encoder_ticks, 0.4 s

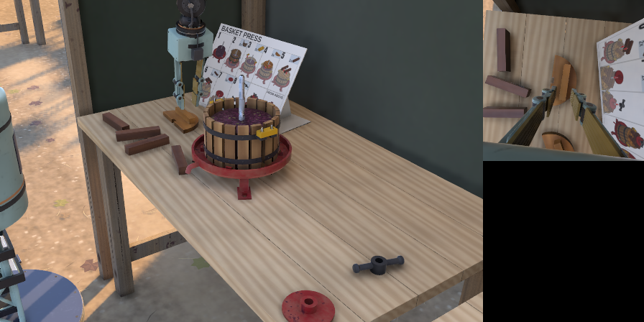R joints 4 44 119 29 20 62, 696 13 852, 1 17 -99, 100 -5 0, 39. Torso joints 153. Camera -70 -1513 1531, 47 74 -47, 84 -54 0
2090,2545,3399,2375,2278,2752,39,153

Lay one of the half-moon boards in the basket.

2091,2551,3401,2406,2271,2720,39,153
